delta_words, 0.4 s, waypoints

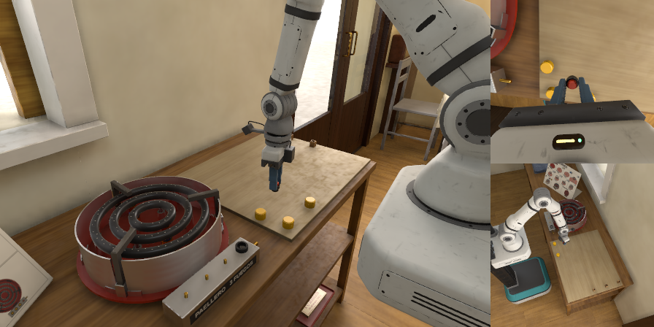R 84 441 741, 0 100 1, 40 -1 92, 25. Base. Camera 535, 0 46 89, 100 0 0

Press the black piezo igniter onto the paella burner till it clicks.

R left 65 up 12 near 141 cw 10 close 24 B500500500
